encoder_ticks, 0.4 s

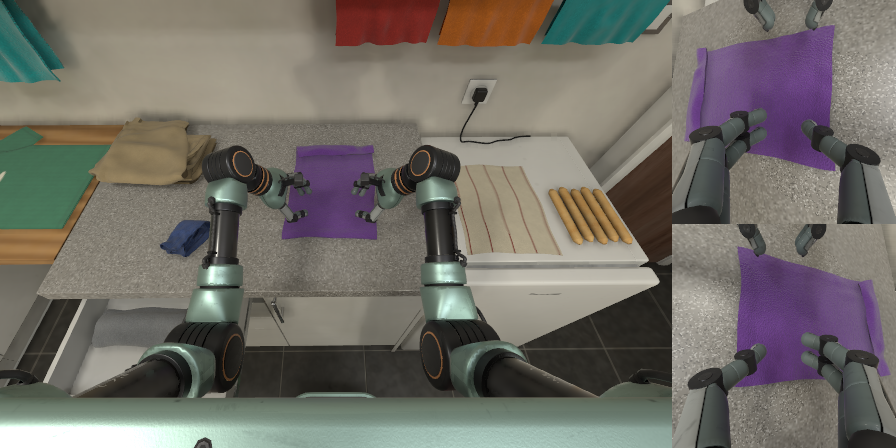R joints 21 -9 89 22 -91 0, 581 -60 239, 29 52 -81, 94 0 34, 38, tips 0 -28 145, 12 27 146, -12 27 147. L joints 20 -7 91 22 -91 0, 582 81 241, 31 -49 -82, -94 0 -35, 38, tips 0 28 145, 12 -27 147, -12 -27 147. Torso joints 840. Base. Head 0 56. Camera 116 0 830, 56 0 -83, 0 -100 0
2287,1943,3064,2296,1016,2050,38,0,-28,145,12,27,146,-12,27,147,2280,1967,3086,2299,1013,2053,38,0,28,145,12,-27,147,-12,-27,147,840,0,0,2048,2048,2687

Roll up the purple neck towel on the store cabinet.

2282,1941,3074,2295,1012,2051,38,0,-28,145,12,27,146,-12,27,147,2275,1966,3096,2298,1009,2053,38,0,28,145,12,-27,146,-12,-27,146,840,3,0,2048,2048,2687
